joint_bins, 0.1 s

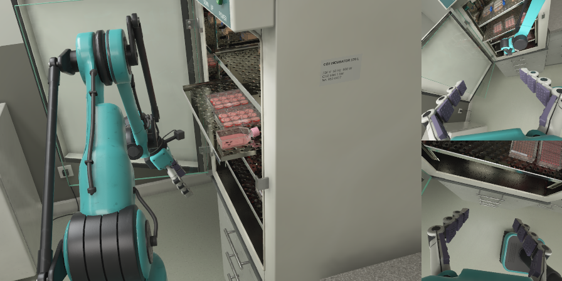R joints 8 58 149 -27 86 83, 596 -371 65, 0 -45 -89, -100 0 0, 100. L joints 15 6 109 59 82 73, 556 99 500, 36 -78 -52, -92 -22 -31, 116. Torso joints 384. Camera -443 -240 815, 85 -18 -50, -25 -97 -7

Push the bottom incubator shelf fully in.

128 128 128 128 128 128 220 128 128 128 128 128 128 255 128
